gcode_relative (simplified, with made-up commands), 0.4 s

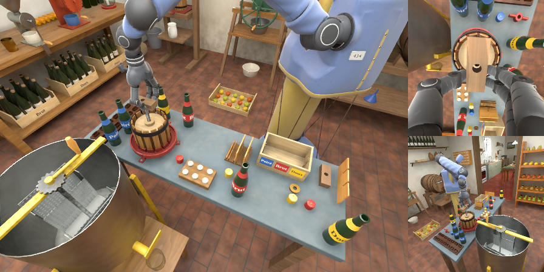R 231 -1055 292, 0 1 -100, -82 57 0, 35, tips 0 -29 176, 15 28 178, -15 28 178. Base. Camera 919 -941 824, -65 12 -75, 18 98 1

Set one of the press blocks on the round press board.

G91 G1 X0.0 Y2.0 Z-11.7 A-0.4 B0.2 C0.0 S20.0
